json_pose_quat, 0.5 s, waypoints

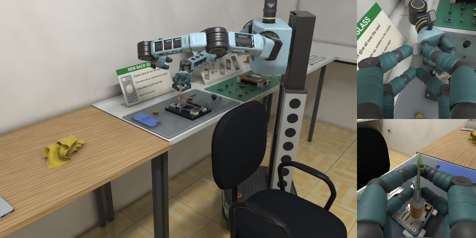R 475 149 119, 0 98 -17, 100 0 0, 0, tips 19 -4 129, 19 9 129, -19 12 129, -19 -10 129. L 553 172 240, -24 -84 -48, -94 33 -11, 10, tips 18 13 130, 19 -13 130, -19 -6 131, -19 5 131. Base. Camera 301 1733 685, 11 -90 -43, -99 -12 0
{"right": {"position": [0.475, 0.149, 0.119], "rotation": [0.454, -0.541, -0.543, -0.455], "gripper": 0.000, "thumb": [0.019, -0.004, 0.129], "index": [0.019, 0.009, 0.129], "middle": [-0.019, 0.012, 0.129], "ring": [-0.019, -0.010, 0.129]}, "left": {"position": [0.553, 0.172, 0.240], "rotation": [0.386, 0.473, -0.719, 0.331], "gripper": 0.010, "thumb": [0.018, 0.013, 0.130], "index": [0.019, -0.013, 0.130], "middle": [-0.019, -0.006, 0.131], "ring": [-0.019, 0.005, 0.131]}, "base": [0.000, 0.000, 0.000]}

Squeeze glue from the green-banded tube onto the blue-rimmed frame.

{"right": {"position": [0.470, 0.139, 0.119], "rotation": [0.454, -0.543, -0.541, -0.455], "thumb": [0.019, 0.012, 0.120], "index": [0.018, -0.020, 0.109], "middle": [-0.020, -0.018, 0.110], "ring": [-0.019, 0.022, 0.107]}, "left": {"position": [0.554, 0.173, 0.240], "rotation": [0.387, 0.470, -0.722, 0.330], "gripper": 0.000, "thumb": [0.018, 0.006, 0.128], "index": [0.019, -0.001, 0.125], "middle": [-0.019, 0.009, 0.124], "ring": [-0.019, -0.010, 0.123]}, "base": [0.001, 0.000, 0.000]}
